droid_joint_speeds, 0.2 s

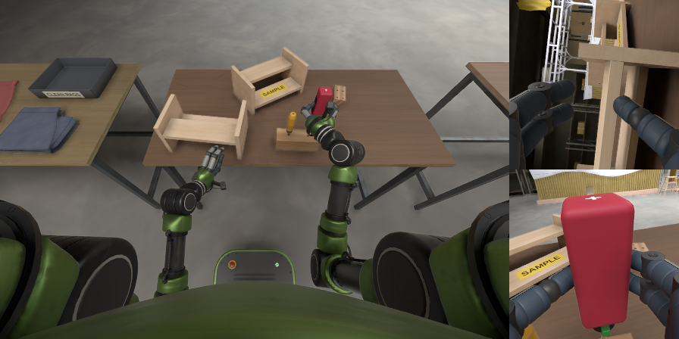R joints 7 -1 132 43 -58 64, 625 -230 240, 97 -19 -15, -19 -98 1, 35, tips 0 -22 142, 12 30 148, -12 30 148. L joints -2 -26 139 18 -64 -21, 489 128 135, 92 -38 3, 3 -1 -100, 34, tips 0 26 146, 12 -25 147, -12 -25 147. Torso joints 512. Base. Head 0 60. Camera 99 0 700, 50 0 -87, 0 -100 0

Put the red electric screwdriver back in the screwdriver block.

[-0.07, -0.04, -0.02, -0.14, 0.11, 0.07, 0.85, 0.000, 0.000, 0.000, 0.000, -0.006, -0.003, 0.000, 0.000, 0.000, 0.00, 0.00, 0.00, 0.00, 0.00, 0.00, 0.73, 0.000, 0.000, 0.000, 0.000, 0.000, 0.000, 0.000, 0.000, 0.000, 0.000, 0.000, 0.000, 0.00, 0.00, 0.00]
